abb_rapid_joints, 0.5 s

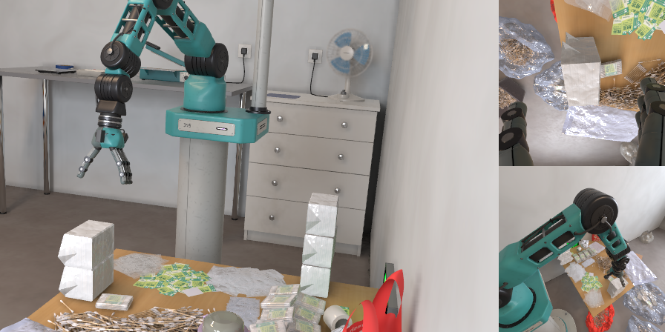R joints 11 56 99 -2 13 -100, 564 -95 284, 21 0 -98, 1 100 0, 106, tips 0 -64 122, 19 63 123, 0 62 123, -19 63 123. Camera 1826 541 647, -96 -20 -22, -22 97 7
MoveAbsJ [11.1,55.8,99.0,-2.3,13.0,-100.0], vmax, fine, tool0;
g_MoveTo 105.9;
Set_thumb [0.0,-64.2,121.6];
Set_index [19.3,62.6,123.4];
Set_middle [0.0,62.5,123.4];
Set_ring [-19.3,62.9,123.2];

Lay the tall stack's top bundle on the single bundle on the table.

Stop;
